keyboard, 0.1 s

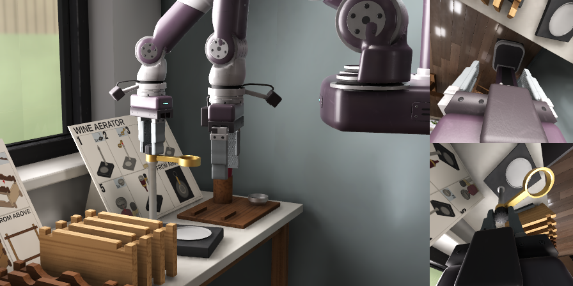R -145 251 1400, 0 100 0, 73 0 -68, 31. L 22 241 1144, 0 100 0, 24 0 97, 94. Base. Camera 481, 0 17 99, 100 0 0

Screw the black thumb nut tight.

R> e11 x31
